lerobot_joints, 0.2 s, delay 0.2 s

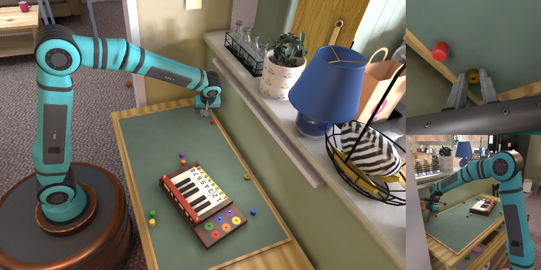R joints -41 11 107 23 58 -86, 535 503 26, -14 31 -94, -91 -42 0, 22. Camera 805 -502 863, -19 70 -68, 95 31 5
{"j1.pos": -40.7, "j2.pos": 11.2, "j3.pos": 107.1, "j4.pos": 22.7, "j5.pos": 58.0, "j6.pos": -85.6, "grip.pos": 20}

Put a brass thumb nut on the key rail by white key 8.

{"j1.pos": -40.7, "j2.pos": 10.6, "j3.pos": 106.1, "j4.pos": 22.3, "j5.pos": 59.5, "j6.pos": -84.8, "grip.pos": 14}
